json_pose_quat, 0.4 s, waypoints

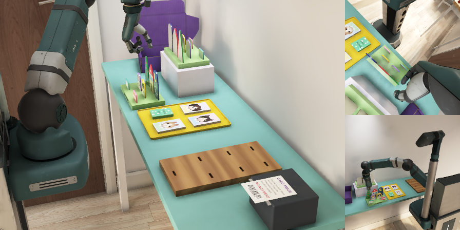R 436 481 156, 60 2 -80, -80 -3 -60, 5, tips 15 32 125, 18 59 108, 6 44 74. Base. Camera 85 -1108 714, 24 86 -45, 96 -28 -4
{"arm": {"position": [0.436, 0.481, 0.156], "rotation": [0.228, -0.683, 0.658, -0.220], "gripper": 0.005, "thumb": [0.015, 0.032, 0.125], "index": [0.018, 0.059, 0.108], "middle": [0.006, 0.044, 0.074]}, "base": [0.000, 0.000, 0.000]}

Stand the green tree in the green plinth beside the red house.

{"arm": {"position": [0.436, 0.481, 0.190], "rotation": [0.227, -0.683, 0.658, -0.221], "thumb": [0.015, 0.031, 0.125]}}
